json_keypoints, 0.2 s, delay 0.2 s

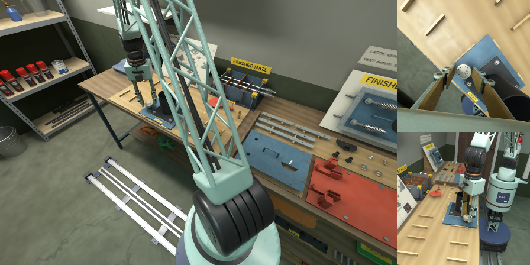R 713 -349 70, 0 0 -100, -76 -65 0, 57. Base. Camera 24 144 678, 37 -56 -74, -83 -55 0
{"arm": {"points": [713.1, -349.1, 189.9, 742.5, -323.9, 70.0, 683.9, -373.9, 69.8]}, "base": [0.0, 0.0, 0.000]}

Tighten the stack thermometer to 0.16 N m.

{"arm": {"points": [713.2, -349.2, 190.0, 737.9, -327.7, 70.1, 688.7, -370.3, 69.9]}, "base": [-0.1, 0.0, 0.000]}
